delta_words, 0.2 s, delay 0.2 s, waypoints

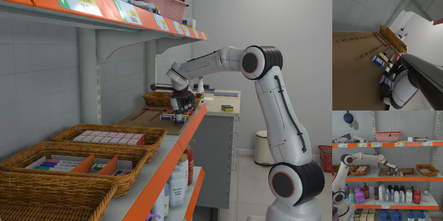R 67 345 1503, 10 99 14, 8 -14 99, 10, tips 24 42 155, 25 87 156, 9 61 95, -14 58 85, -30 57 77. Base. Camera 357, 0 19 98, 100 -1 0

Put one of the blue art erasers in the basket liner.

R left 2 up 17 near 5 tipaway 0 close 10t501507498i501493498m500502494r499502494l500502495 B500500500
